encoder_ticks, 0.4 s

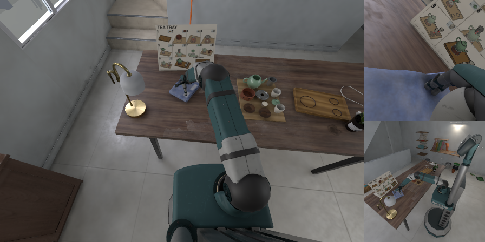R joints -12 71 67 7 0, 751 159 25, -2 0 -100, 98 20 -2, 96, tips 15 -12 123, 21 107 124, 4 108 124. Torso joints 663. Base. Head 0 60. Camera 6 173 848, 50 0 -87, 0 -100 0
1915,2856,2805,2123,2048,96,15,-12,123,21,107,124,4,108,124,663,0,0,2048,2049,2730

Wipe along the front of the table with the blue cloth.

1973,2744,3077,1973,2049,96,15,-12,123,21,106,124,4,106,126,662,0,0,2048,2050,2730
